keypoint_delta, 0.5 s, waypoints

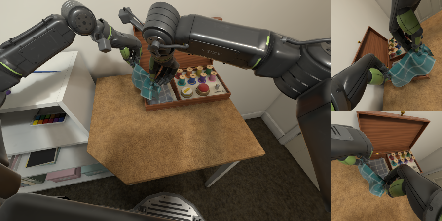R -41 324 394, -35 93 -5, 47 22 86, 0, tips 16 44 122, 22 55 125, 4 54 124, -12 50 122, -27 51 110. L -116 325 481, 3 99 15, -84 11 -53, 0, tips 13 -41 124, 21 -52 126, 2 -50 126, -13 -47 121, -28 -49 109. Base. Head 9 52. Camera 513, 0 79 62, 100 0 0

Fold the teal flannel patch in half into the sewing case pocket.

R454507546481490496488496489t502519491i498485493m500496498r500501500l500501500 L473505555502499507512496506t505471486i498519492m502510495r500499500l500500500 B500500500
